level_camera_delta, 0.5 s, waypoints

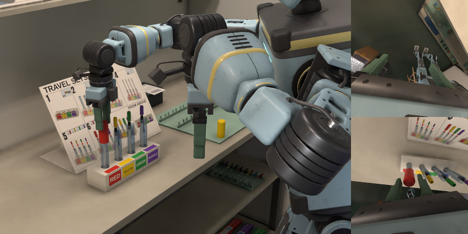R -209 600 1339, 0 100 0, 28 0 96, 42. L 50 426 880, 0 100 0, 5 0 100, 110. Base. Camera 807, 0 40 92, 100 -1 0

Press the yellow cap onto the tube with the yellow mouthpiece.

R561462565500500499510 L500500500 B500500500
